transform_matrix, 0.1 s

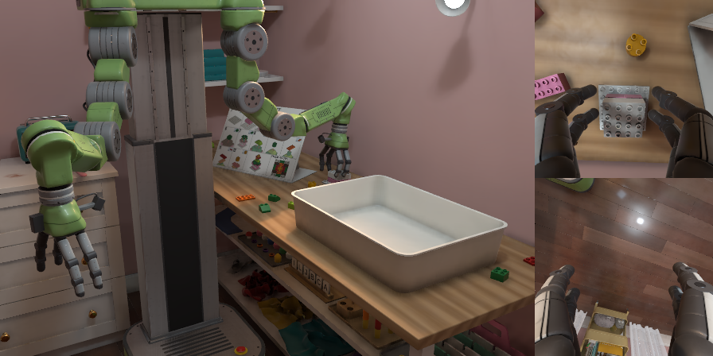R 587 -436 158, 0 0 -100, 94 35 0, 126, tips 18 -74 147, 18 74 147, -18 74 147, -18 -74 147. L 28 588 60, 0 -15 -99, -100 -3 0, 72, tips 19 44 147, 18 -44 146, -18 -44 146, -18 44 146. Base. Camera 1541 -514 627, -84 45 -30, 48 88 -1
right matrix: -0.349 0.937 0.002 0.587 0.937 0.349 0.001 -0.436 0.000 0.002 -1.000 0.158; gripper: 0.126; thumb: 0.018 -0.074 0.147; index: 0.018 0.074 0.147; middle: -0.018 0.074 0.147; ring: -0.018 -0.074 0.147
left matrix: 0.031 -1.000 0.001 0.028 -0.989 -0.031 -0.147 0.588 0.147 0.004 -0.989 0.060; gripper: 0.072; thumb: 0.019 0.044 0.147; index: 0.018 -0.044 0.146; middle: -0.018 -0.044 0.146; ring: -0.018 0.044 0.146
base: 0.000 0.000 0.000

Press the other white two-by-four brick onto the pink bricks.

left matrix: 0.030 -1.000 0.009 0.029 -0.990 -0.031 -0.139 0.588 0.139 -0.005 -0.990 0.070; gripper: 0.065; thumb: 0.019 0.038 0.147; index: 0.018 -0.038 0.146; middle: -0.018 -0.038 0.146; ring: -0.018 0.038 0.146
